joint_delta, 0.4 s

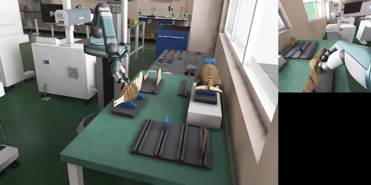R joints -50 54 74 -6 60, 544 630 140, -7 73 -68, 99 11 1, 6, tips 15 32 125, 16 61 126, 6 45 70. Torso joints 649. Base. Camera 1402 1234 541, -78 -48 -40, -54 84 3

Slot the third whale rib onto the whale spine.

R496432543528445501t501499500i500501500m500500502 B500500500
